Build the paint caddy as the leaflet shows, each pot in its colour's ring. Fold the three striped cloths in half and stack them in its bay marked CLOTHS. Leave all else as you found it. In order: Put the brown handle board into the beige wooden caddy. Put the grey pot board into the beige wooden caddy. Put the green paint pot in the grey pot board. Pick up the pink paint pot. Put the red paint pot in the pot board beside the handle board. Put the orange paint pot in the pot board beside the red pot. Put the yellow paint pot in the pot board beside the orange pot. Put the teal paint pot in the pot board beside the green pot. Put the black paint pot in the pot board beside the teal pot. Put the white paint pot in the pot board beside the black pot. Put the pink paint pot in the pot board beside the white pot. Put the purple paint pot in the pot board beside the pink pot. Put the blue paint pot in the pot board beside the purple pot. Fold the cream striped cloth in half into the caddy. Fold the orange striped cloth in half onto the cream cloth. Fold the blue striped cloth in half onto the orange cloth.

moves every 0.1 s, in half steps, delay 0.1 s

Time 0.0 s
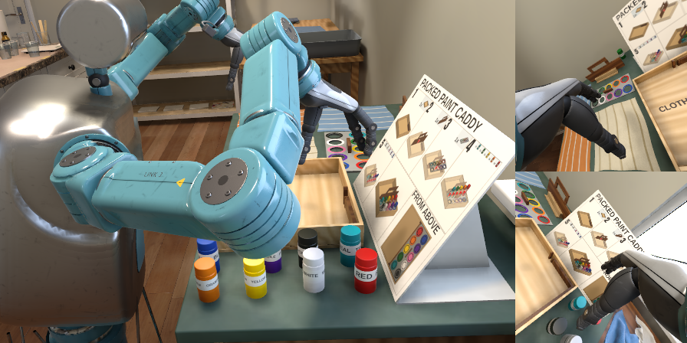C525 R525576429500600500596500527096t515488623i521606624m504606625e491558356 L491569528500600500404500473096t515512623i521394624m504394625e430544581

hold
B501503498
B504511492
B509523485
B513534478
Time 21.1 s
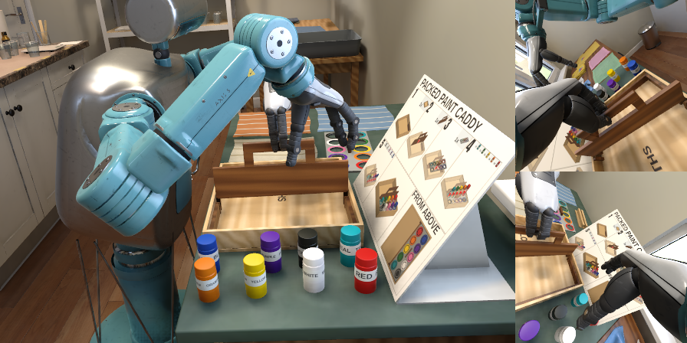C525 R519574425500600500584500554096t515488623i521606624m504606625e448567386 L503588470503600492497508600002t515463624i522447626m505445626e508550570

L500510500
L500510500
L500508500
L500508500
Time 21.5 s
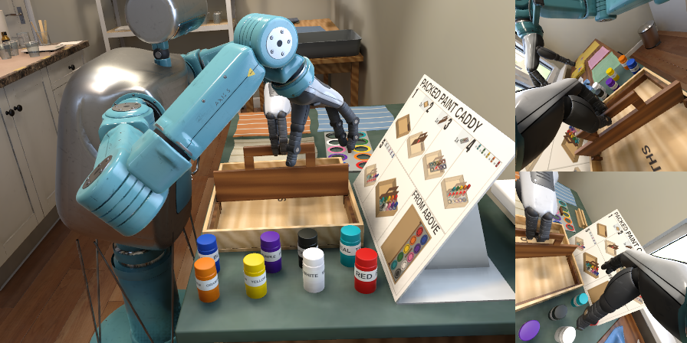C525 R519574425500600500584500554096t515488623i521606624m504606625e448567386 L503590470503600493497508600002t515463624i522447626m505445626e508551570

L500508500
L500508500
L500508500t506466483i497525487m500513492
L500508500
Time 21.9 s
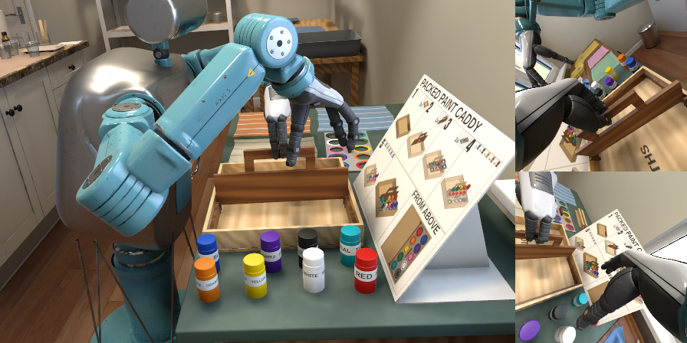C525 R519574425500600500584500554096t515488623i521606624m504606625e448567386 L503592470502600493497508600002t515463624i522447626m505445626e509552570

L500508500e498494502
L500508500e498494502
L500508500e500500500
L500510500e502508500
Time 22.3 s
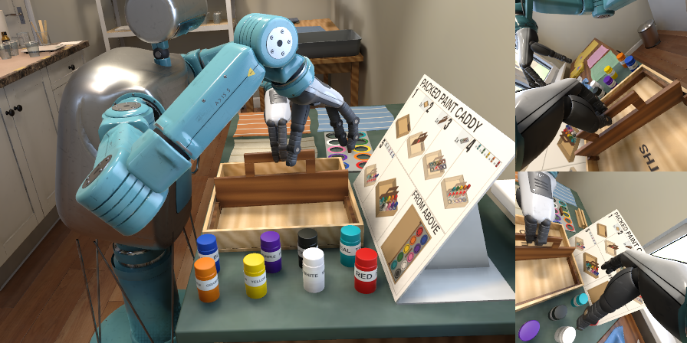C525 R519574425500600500584500554096t515488623i521606624m504606625e448567386 L503594470503600493497508600001t516463624i521447626m506445625e509552570

L500508500
L498508500
L498510500
L500510500
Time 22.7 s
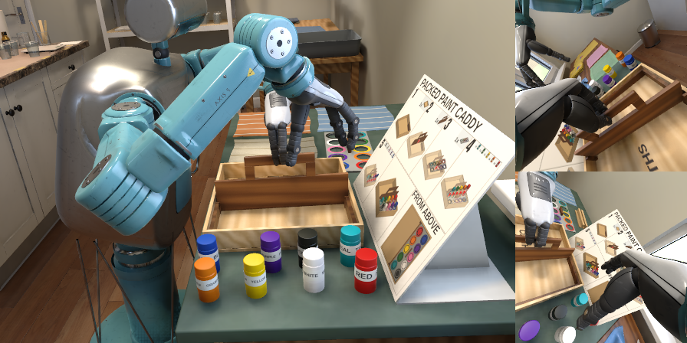C525 R519574425500600500584500554096t515488623i521606624m504606625e448567386 L503596470503600493497508600002t516463624i521447626m506445625e509553570

L500508500
L500500500
hold
hold
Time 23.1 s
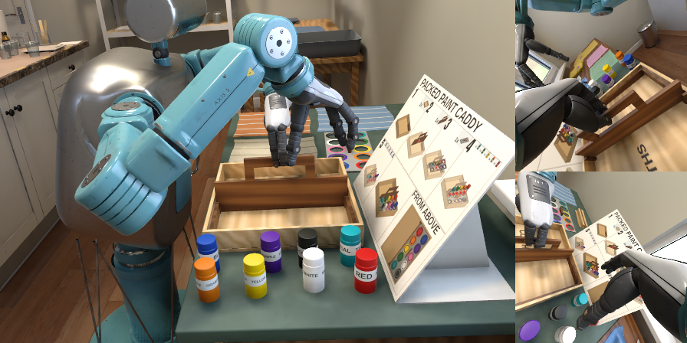C525 R519574425500600500584500554096t515488623i521606624m504606625e448567386 L503596470503600492497508600001t516463624i521447626m506445625e509553570

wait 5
L502502500
L502504500
L500506500
L500508500
L500510500
L500512500
L500514500
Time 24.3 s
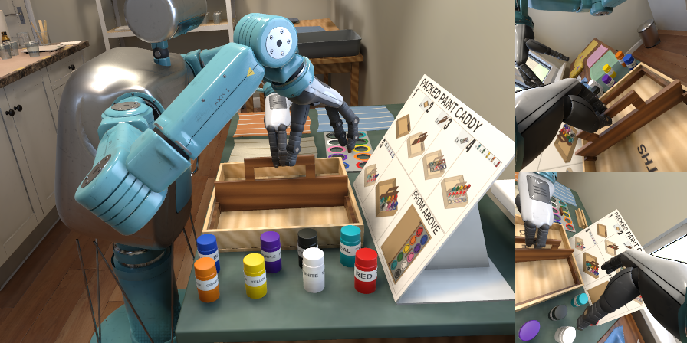C525 R519574425500600500584500554096t515488623i521606624m504606625e448567386 L503596470503600492497508600001t516463624i521447626m506446625e509554570

L500516502
L500518502
hold
L500520500
L500522500
L502500500500500500500t504466482m499511494
hold
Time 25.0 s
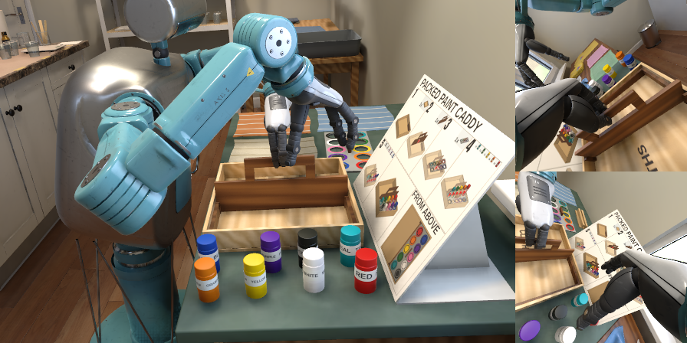C525 R519574426500600500584500554096t515488623i521606624m504606625e448567386 L503597470503600492497509600001t516463624i521447626m506446625e509554570

L500502500500500500500
hold
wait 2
Lt504467484i498523488
L500502500502500502500t502483494i499512495m499505497
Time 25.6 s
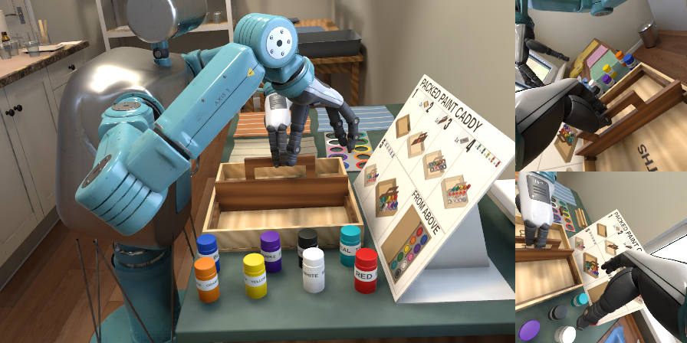C525 R519574425500600500584500554096t515488623i521606624m504606625e448567386 L503596470503600492497508600002t515463624i521447626m506446625e509554570

Lt500501500i501500500m500500501
L500502500i500499500m500499500
Lt500501500i500498500m501498500
Lt500501499m501498499
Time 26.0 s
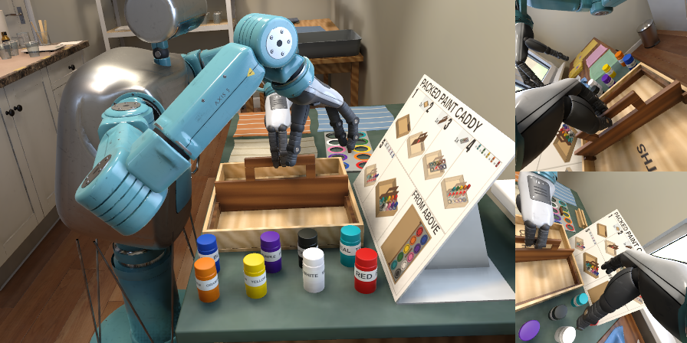C525 R519574425500600500584500554096t515488623i521606624m504606625e448567386 L503597470502600493497507600006t515466625i522446626m506444625e509554570

Lt500503500i500497500m501497500
Lt500508500i500485500m499491500
Lt500509500i499486499m498490500
Lt500506500i500491499m498493500
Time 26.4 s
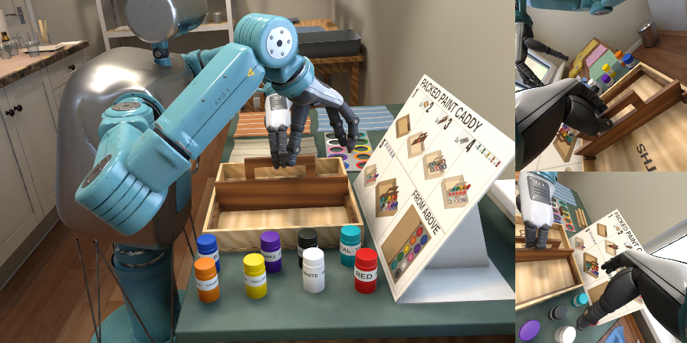C525 R519574425500600500584500554096t515488623i521606624m504606625e448567386 L503597470502600493497507600018t515470624i522437626m506438625e509554570

Lt500502500i500498499
Li500501500
hold
hold
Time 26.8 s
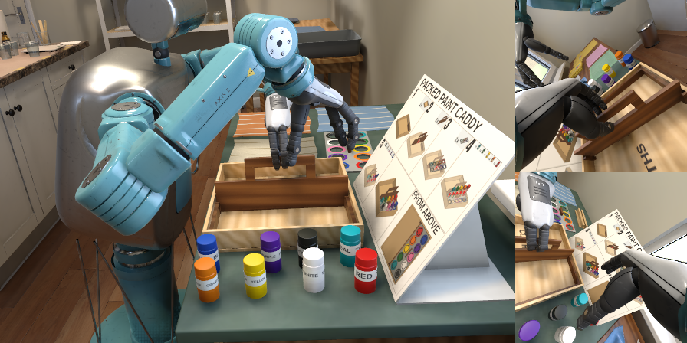C525 R519574425500600500584500554096t515488623i521606624m504606625e448567386 L503597470502600493497507600026t515474624i521432625m505433625e509554570

hold
hold
L500500502
hold
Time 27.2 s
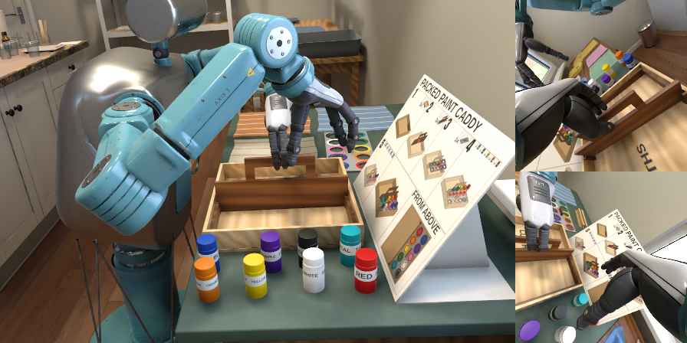C525 R519574425500600500584500554096t515488623i521606624m504606625e448567386 L503597470502600493497507600026t515474624i521433625m505433625e509554570

hold
L500498500m500499500
R507500505500502500500t500501500i500499500m500499500 L500490500i500499500
R514500514500504500500t500502501i500498501m500497500 L500478500t500502500i500498500m500497500
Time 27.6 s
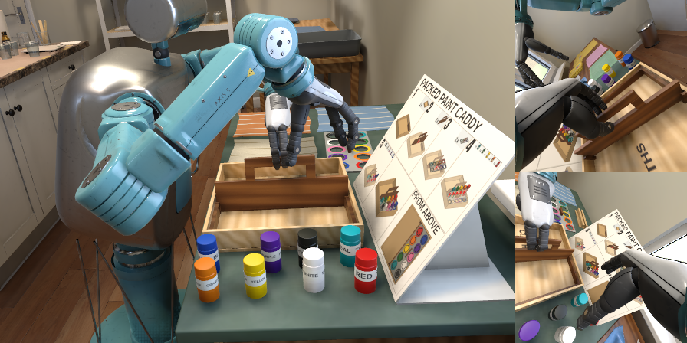C525 R519574425500600500584500554096t515488623i521606624m504606625e448567386 L503596471502600493497507600026t515474624i521433625m505433625e509554570

R522498523500506500500t500506502i500496501 L500464500500500498500
R528498532500510500500t500504501 L500450500t500502500i500498500
R526500548500510500500t500504501i500497501 L501438504498498500500t500503500i500497500m500497500
R521502565500510500500t500508501i500495501m500498500 L503434516
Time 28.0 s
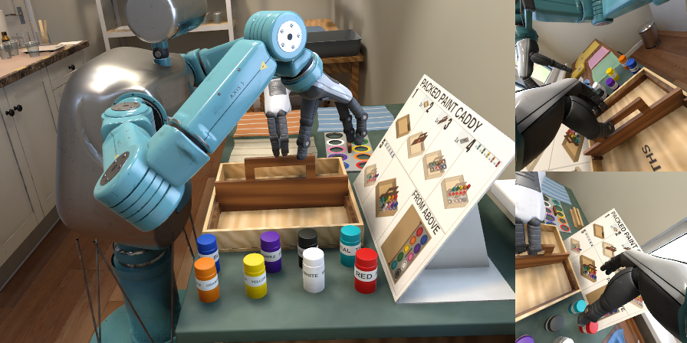C525 R523573430500600500587500550096t515492624i521602625m504604625e453567388 L503589471503600493497507600030t515476624i521431625m504430625e508551570

R516502574500512500500t500502500i500497500m500495500 L505450540500496500500t500503500i500497500m500497500e494468536
R515502579500512500500t500503500i500496500m500495500 L508468561502492500500
R515504581500512498500t500501499i500498499m500495500 L511484579502490500500t500502500i500498500m500498500
R517506580500510500500t500503499i500497499m500495500 L515492589502490502500t500502500i500498500
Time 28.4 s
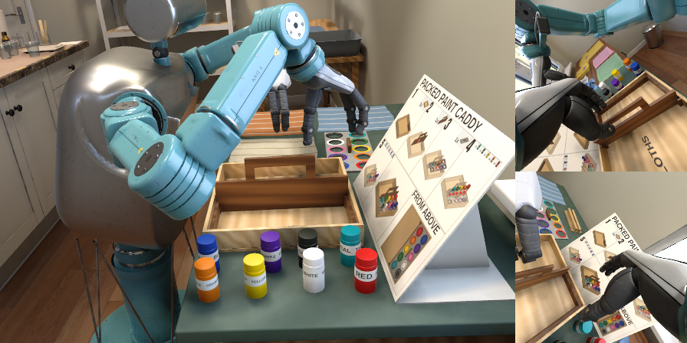C525 R527574447500600500591501541086t515497625i521597626m504599625e464566392 L504578480503600493493508599037t515479624i521427626m504427625e507545577

R517504578502510500500t500503500i500496500m500495500 L513496593502488502500t500503500i500498500m500498500
R515502579502512500500t500505500i500495500m500495500 L513496591502488502500i500498500
R513502579500512498500t500505500i500495500m500495500e554482542 L513496591504490501500t501502500i500498500m500498500e484502584
R515504579500510500500i500495500m500495500e552480546 L513496591505490503500t501502500i500498500m500498500e479500581
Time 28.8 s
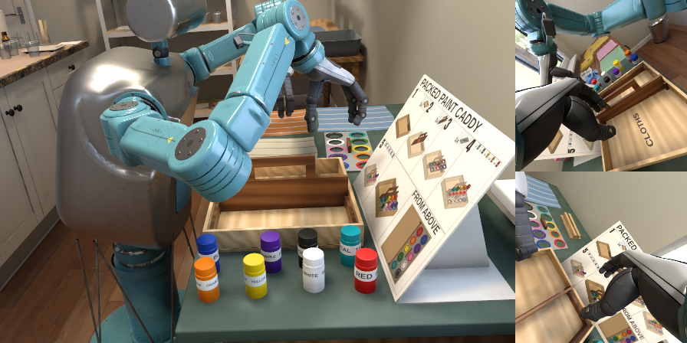C525 R531575464500600500594500534075t515502625i521591625m504593625e476564400 L507577500503600494484507599041t515481624i521425626m504425625e506546595

R517504576500510500500t500504500i500495500m500495500 L513494591504490501500t500502500i500498500m500498500
R517504578500512500500t500505500i500495500m500495500 L513494589502490502500t500502500i500498500m500498500
R515504579500512500500i500495500m500495500 L513496591502488502500t500502500i500498500m500498500
R517504578500512500500t500504500i500495500m500495500 L513494591502488502500t500502500i500498500m500498500
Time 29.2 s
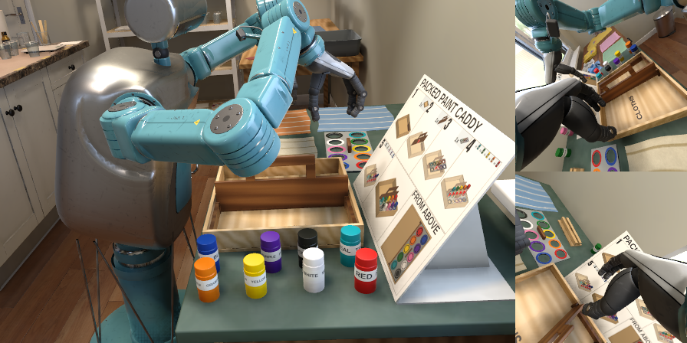C525 R533575479500600500596501527066t515506624i521586625m504588625e488560411 L509576517502600496478505597045t515483624i521423626m504423625e500548613

R517506576500510498500t500504500i500495500m500495500 L513494591504490501500t500502500i500498500m500498500e457510570
R519508576500510498500t500504500i500495500m500495500 L511496591504490501500t500503500i500498500m500498500
R521510576502512500500t500504500m500495500 L511496591502488502500i500498500m500498500
R523510575502512500500t500504500i500497500m500496500 L511496591503488504500t500502500i500498500m500498500
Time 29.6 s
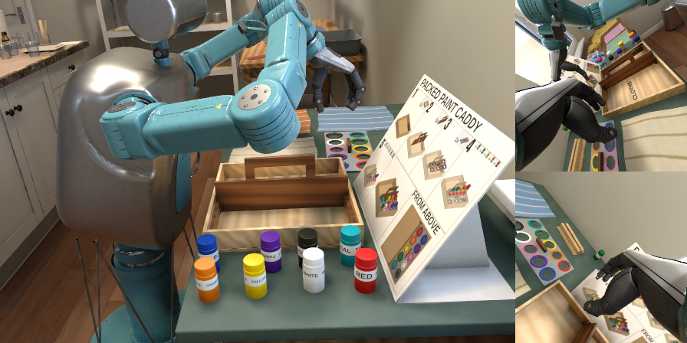C525 R538577497500600499598500518053t515512624i521579625m504581625e497557426 L512575539502600498469503595050t515486624i521420626m504420625e491551628

R523514575500510500500t500501500m500499500e524486569 L511498589502490502500t500502500i500498500
R523514575500510498500t500509499i500493499m500497499e520486572 L509498590502488502500m500498500
R525514575500512498500t500501500i500498500m500498500 L505500592502488502500m500499500
R526516573500512500500t500503500i500498500 L503502593502488502500t500501500i500499500m500499500
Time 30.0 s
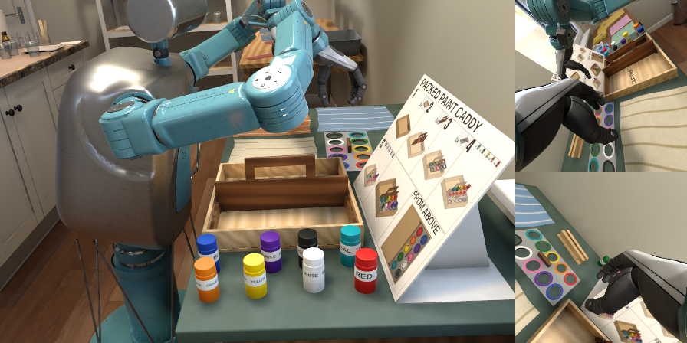C525 R542579512500600500599500510047t515515624i521576625m504578625e503555441 L513574557501600499462502592054t515488624i521418626m504418625e480556640

R528518572500510500500t500511498i500493499m500495499 L503504591502486500500
R528518572502510498500t499500500i501500500m499500500 L501504591502486500500t500501500m500499500
R526520573502512498500t500506500i500496500m500498500e501496581 L499506591502486500500
R526520573500512500500t500498501i500502501e491478581 L497508592500486500500t500501500i500499500
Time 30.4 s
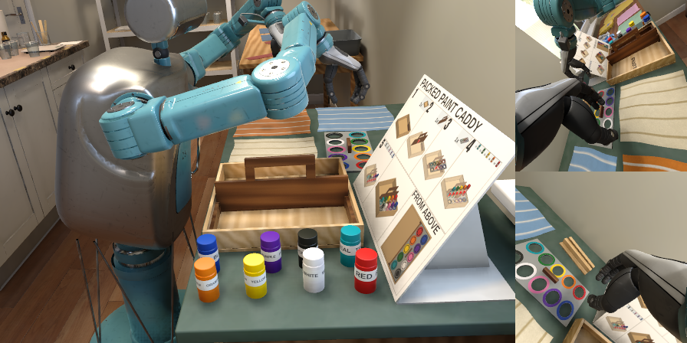C525 R547583527500600500600500502034t515523623i521570625m504574624e505555459 L514575576501600500453501588056t515488624i521418626m504418625e466561649

R526518573500510500500t500502500i500499500m500499500e483470582 L497508592500486500500
R526518571502510498500t500507499i500495499m500497500e482484584 L497506592500486500500t500501500m500499500
R524526561502510498500t500499500i500499500m500501500e485508580 L497506592502488502500
R520538547500508500500t500503500i500498500m500499500e486520565 L499508591502488502500t500501500i500499500
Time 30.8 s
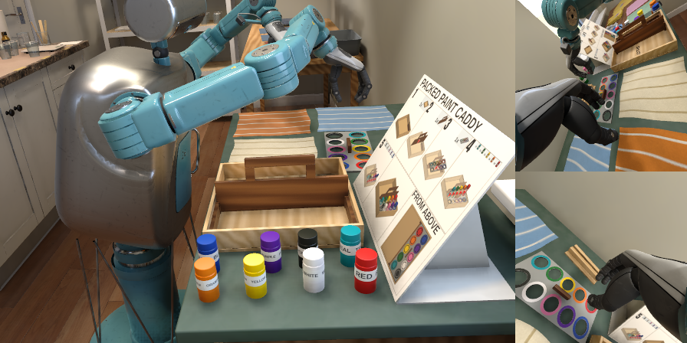C525 R553588545500600500600500492030t515526624i521569625m504573625e502551477 L513577599501600499443501582057t515489624i521417626m504417625e452565654

R513552532t500497501i500502501m500498501 L499506589500486500500
R505558517502502498500m500498500 L498506585500486500500
R501558508m500498500 L498506573502488500500
R502552502 L500504559502492500500m500499500
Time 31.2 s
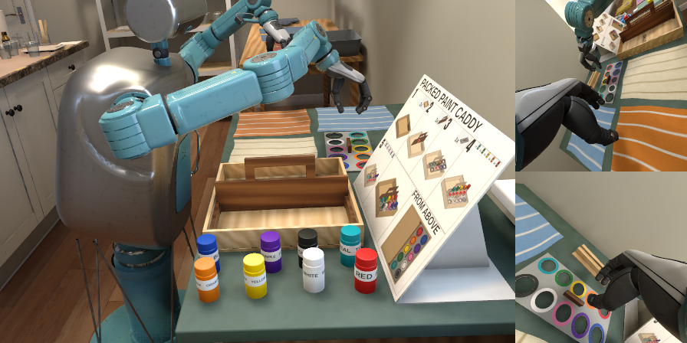C525 R556599551500600500599500489032t515524624i521570626m504571625e500556487 L512578617500600499435501576058t515490624i521416626m504416625e442568656

R500538500 L499502543500494500500
R500526500 L499502529500496500500
R500512500 L500502514
hold
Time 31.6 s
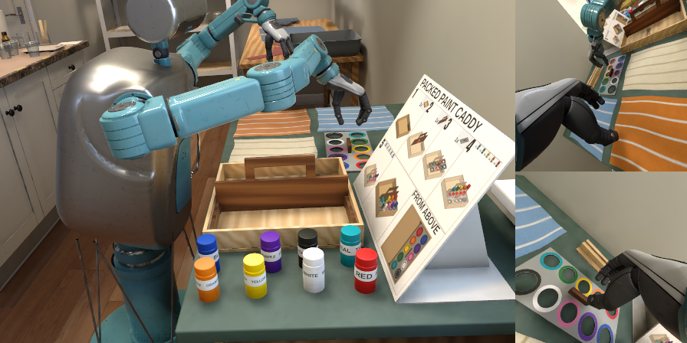C525 R556606551500600500599500489032t515523625i521570626m504571625e502561486 L512579625501600499433501574059t515490624i521416626m504416625e439568656

hold
hold
R500502500m500499500
R500506500
R500510500t500501500i500499500
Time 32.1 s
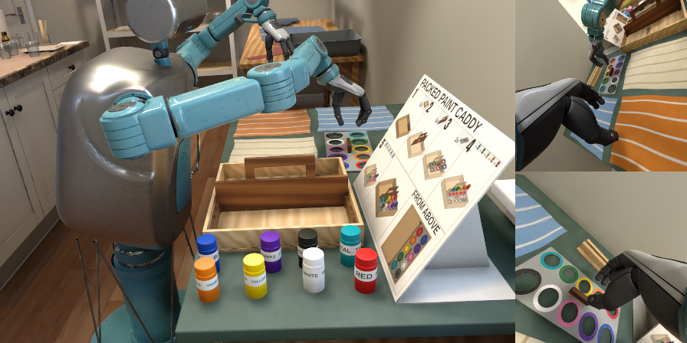C525 R556607551500600500599500489032t515523625i521570626m504570625e502562486 L512579626501600500432501574059t515490624i521416626m504416625e439568656

R500510500
R500510500
R500512500500502500500t500501500i500499500m500499500
R502512500
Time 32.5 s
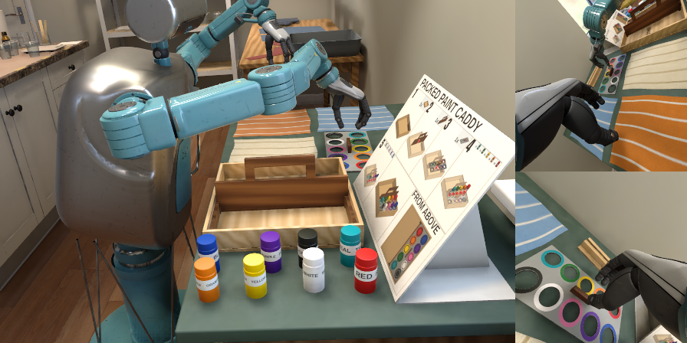C525 R556608551500600500599500489031t515524625i521569626m504570625e502563486 L512579626501600500432501574059t515490624i521416626m504416625e439568656

R500512500
R500512500
R500512500
R500512500
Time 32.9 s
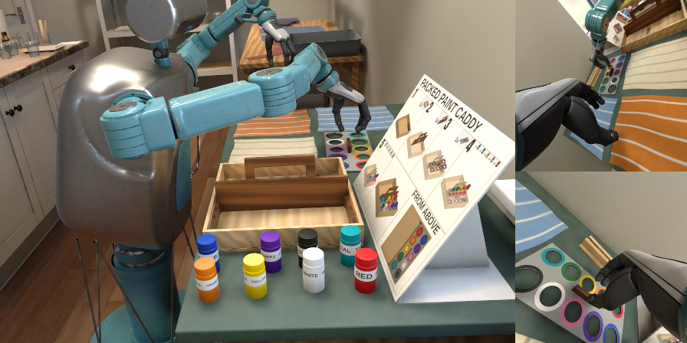C525 R556611551500600500599500488029t515525625i521569626m504569625e502564486 L512579626501600500432501574059t515490624i521416626m504416625e439568656

R500512500498502500500t500501500i500499500m500499500
R500512500
R500512500
R500512500
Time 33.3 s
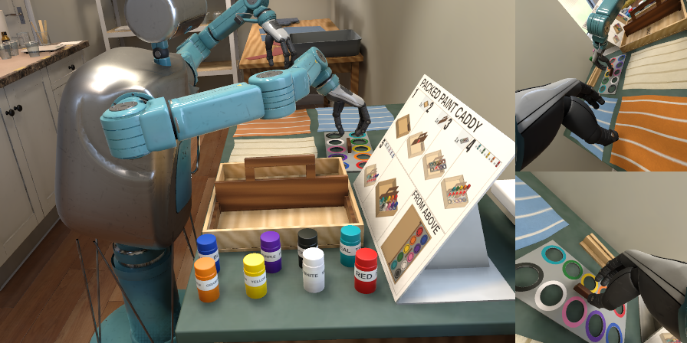C525 R556614551500600499599500488028t515525625i521568626m504568625e502566487 L512579626501600500432501574059t515490624i521416626m504416625e439568656

R500510500e500498498
R500510500t500501500i500499500m500499500
R500512500
R500512500500502500500
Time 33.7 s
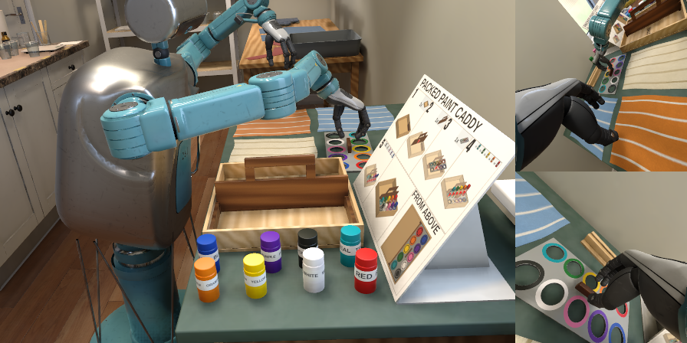C525 R556616551500600499599500488027t515526625i521567626m504568625e502566487 L512579626501600500432501574059t515490624i521416626m504416625e439569656

R500512500
R500512500
R500512500
R502510500t500501500m500499500
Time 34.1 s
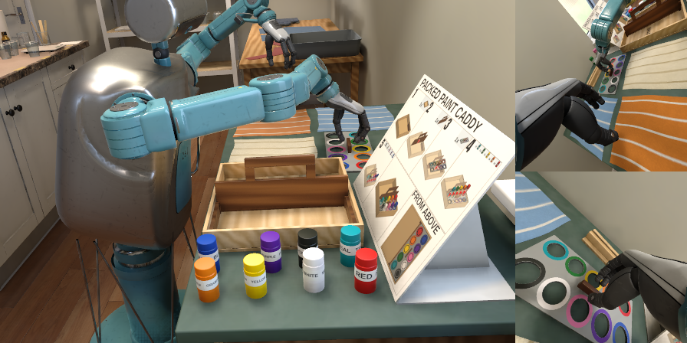C525 R556619551500600499599500487026t515526625i521567626m504567625e502567487 L512579626501600500432501574059t515490624i521416626m504416625e439569656

R500512500500502500500
R500512500
R500512500
R500510500
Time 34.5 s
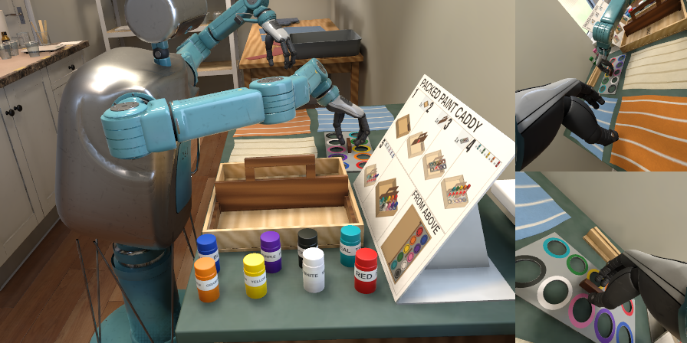C525 R556621551500600499599500486025t516527625i521567626m504566625e502569487 L512579626501600500432501574059t515490624i521416626m504416625e439569656

R500510500
R500508500
hold
hold
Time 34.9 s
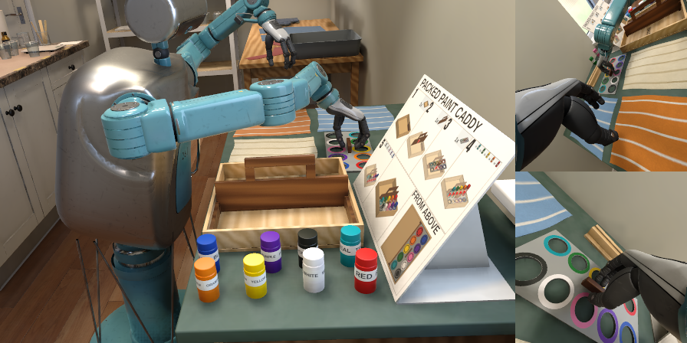C525 R556623551500600499599500486025t516527625i521567626m504566625e502570487 L512579626501600500432501574059t515490624i521416626m504416625e439569656

hold
Rt499506500i500494500m500496500
hold
Ri500494500m500495500
Rt500506500i500494500m500495500
Rt500505500i500494500m500495500
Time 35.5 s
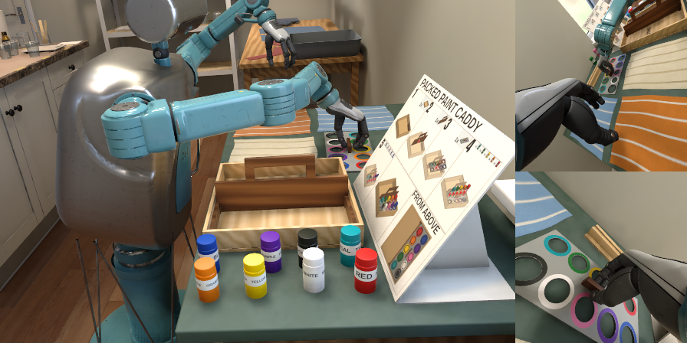C525 R556623551500600499599500486015t515532625i521561626m504562625e502570487 L512579626501600500432501574059t515490624i521416626m504416625e439569656

Rt500501499i500494499m500495500
Rt500499499i500493499m500495500
Rt500503499i500498499m499500500
Rt502516495i499493497m500498498
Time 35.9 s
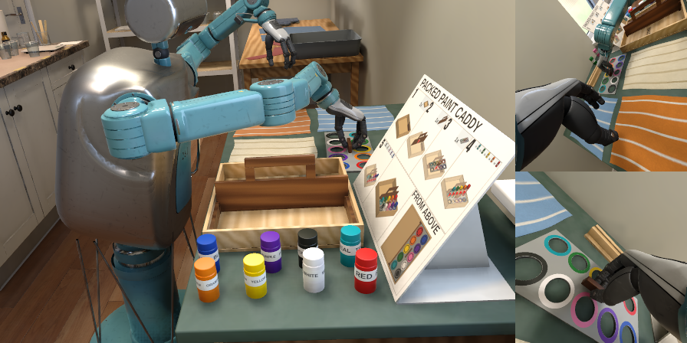C525 R556623551500600499599500486008t515533625i521556626m504557625e502570487 L512579626501600500432501574059t515490624i521416626m504416625e439569656

Rt503529489i499486493m500495496
Rt505536483i498478489m501489494
Rt505533484
hold
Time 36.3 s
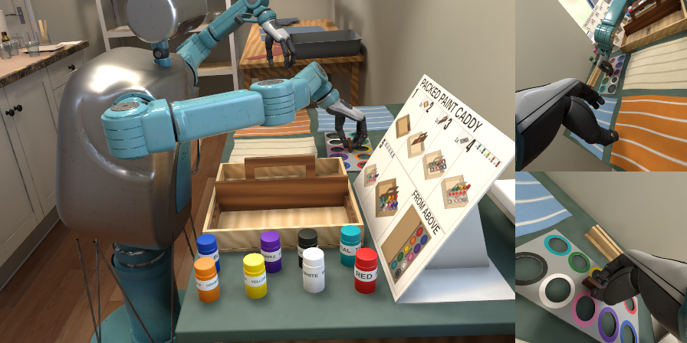C525 R556623551500600499599500486004t515537624i522555625m504557625e502570487 L512579626501600500432501574059t515490624i521416626m504416625e439569656

hold
hold
hold
R500492500
R498484500
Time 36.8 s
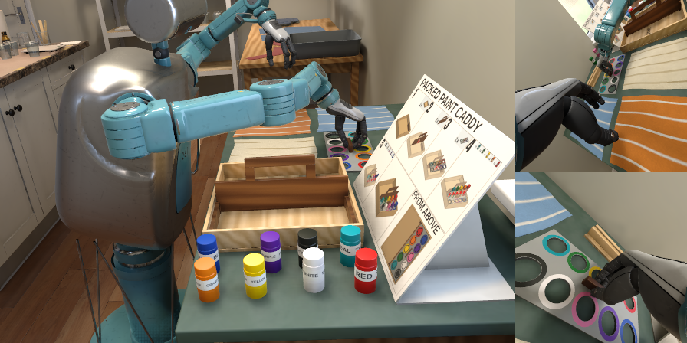C525 R556623551500600499599500486004t515537624i523555625m504557625e502570487 L512579626501600500432501574059t515490624i521416626m504416625e439569656

R498474500
R498466500
R498454500
R496444501
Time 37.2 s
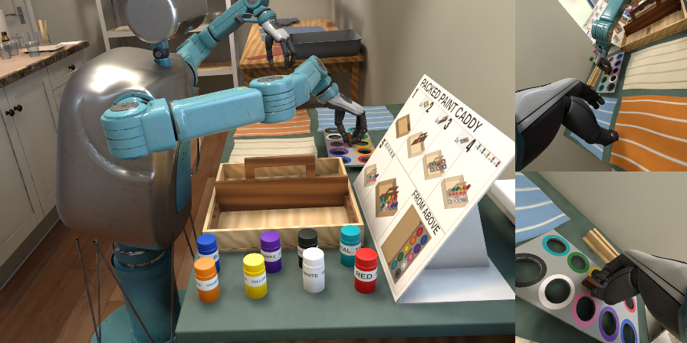C525 R556618551500600499599500486004t515537624i523555625m504557625e502568487 L512579626501600500432501574059t515490624i521416626m504416625e439569656

R496434499
R496428499
R496424499500498500500
R494424501
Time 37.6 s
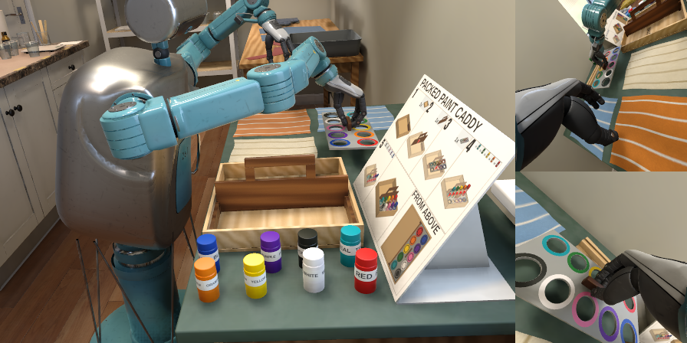C525 R555605551500600500599500486004t515537624i523555625m504557625e501561487 L512579626501600500432501574059t515490624i521416626m504416625e439569656

R489430498502496500500e495460495
R485438492500494500500e493452483
R481448483500490500500e499456470
R476458480500488500500
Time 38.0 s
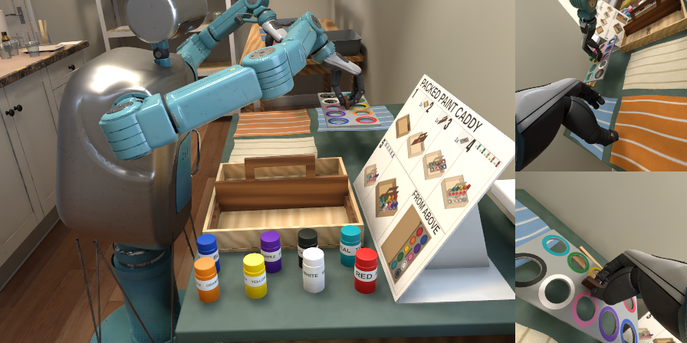C525 R553590550500600500599500489004t515537624i523555625m504557625e500552485 L512579626501600500432501574059t515490624i521416626m504416625e439569656

R469470475500484500500
R465480469500480502500
R459486462500476502500
R457494459500474500500
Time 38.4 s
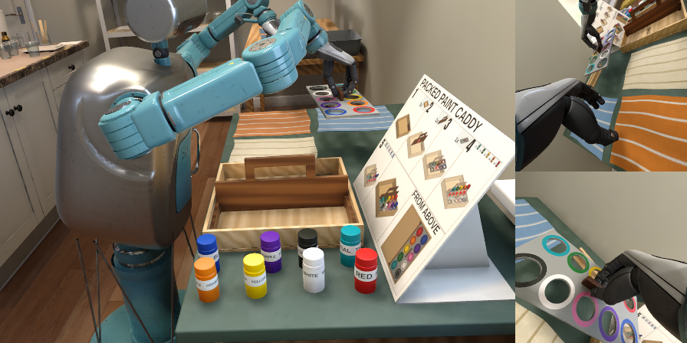C525 R547583545500600500600500501004t515537624i523555625m504557625e502548475 L512579626501600500432501574059t515490624i521416626m504416625e439568656

R454498457500474500500
R452498457500474502500
R452498457498474502500
R453498459498474500500
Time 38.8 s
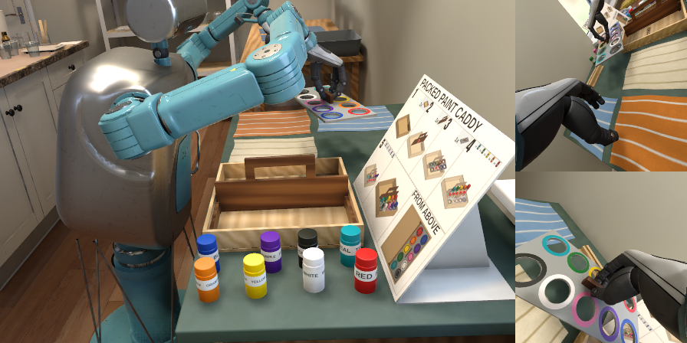C525 R537582536501600501598499520004t515537624i523555625m504557625e503548459 L512579626501600500432501574059t515490624i521416626m504416625e438568656

R453498459500472500500
R454500457500472502500
R456500455498474502500
R456498455498474502500
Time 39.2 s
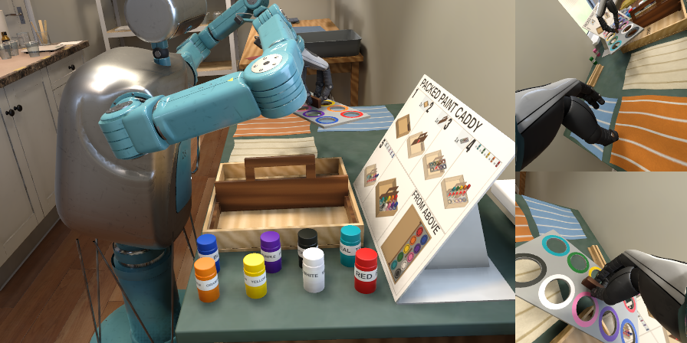C525 R527582526501600500592499539004t515537624i523555625m504557625e502551445 L512579626501600500432501574059t515490624i521416626m504416625e438568656

R458498454500474502500
R463500449500474502500
R466498445500472500500
R468498442500472500500t506532484i497477488
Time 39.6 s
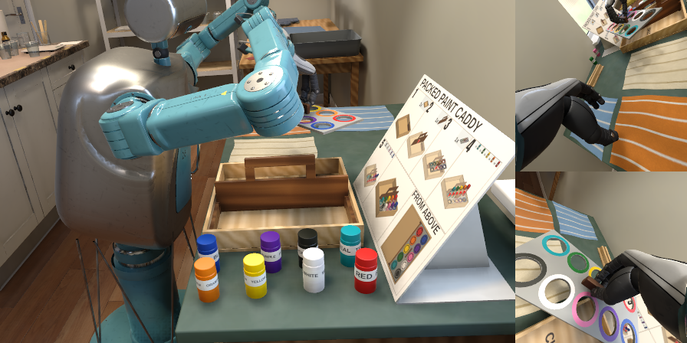C525 R518582516500600500583500556004t515537624i523555625m504557625e499554431 L512579626501600500432501574059t515490624i521416626m504416625e438568656

R472500440498474502500
R475500437498474502500
R477500435500474500500
R480500430500472500500
